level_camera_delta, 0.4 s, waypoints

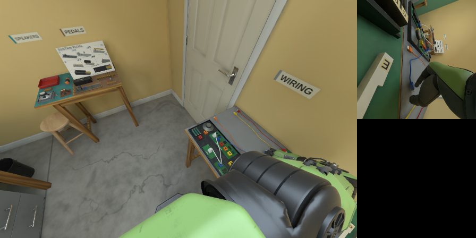R 573 709 290, 18 75 63, -95 -2 30, 14, tips 15 26 125, 15 67 126, 6 43 74, -10 40 66. Base. Head -29 52. Camera 738, 0 78 62, 100 0 0

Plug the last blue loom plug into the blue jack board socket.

R483483493510485501499t500500499i499500500m500500501r500500501 B500500500
